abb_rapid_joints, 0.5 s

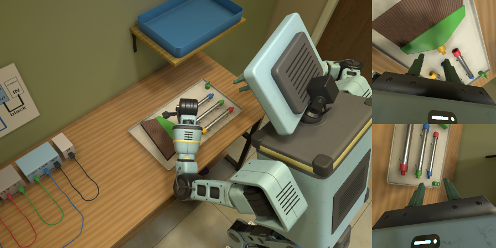R joints 59 70 -49 127 54 -41 112, 495 -240 161, 62 47 -63, 52 35 77, 47. L joints 65 12 -38 97 33 -105 82, 541 87 95, 22 -14 -96, 58 -78 25, 49. Torso joints 427. Base. Camera -15 726 1285, 38 -45 -81, -71 -71 6
T_ROB_R: MoveAbsJ [59.4,70.4,-49.1,127.2,54.3,-41.0,112.4], vmax, fine, tool0;
T_ROB_R: g_MoveTo 46.9;
T_ROB_L: MoveAbsJ [64.7,12.2,-38.3,97.0,33.5,-104.8,81.9], vmax, fine, tool0;
T_ROB_L: g_MoveTo 48.8;
Set_torso [426.7];
Set_base [0.0,0.0,0.0];

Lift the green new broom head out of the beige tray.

T_ROB_R: MoveAbsJ [62.1,57.8,-49.6,99.8,104.3,-58.9,104.3], vmax, fine, tool0;
T_ROB_L: MoveAbsJ [69.7,-1.7,-31.4,74.7,21.7,-108.3,112.9], vmax, fine, tool0;
Set_base [0.0,0.1,0.0];
